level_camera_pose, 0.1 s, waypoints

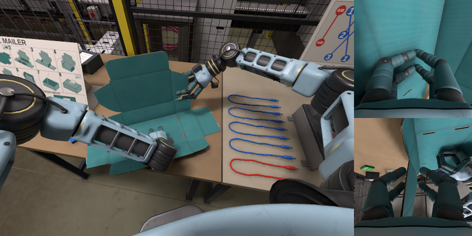R 17 434 444, -76 64 -13, 15 -2 -99, 25, tips 19 -21 131, 19 21 131, -19 20 131, -19 -24 132. L -81 555 300, -18 75 64, -20 -67 72, 0, tips 19 10 131, 19 -2 126, -19 -2 126, -19 10 131. Base. Camera 567, 0 81 58, 100 0 0
R504608361424564487515498401025t500500500i500500500m500500500r500500500 L480639325482575564480433572000t500500500i500500500m500500500r500500500 B500500500

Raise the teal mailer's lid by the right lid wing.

R504609361424564487515498401026r500506499 L480639325482574564480433572000t500498499i500494503m500495502r500496498
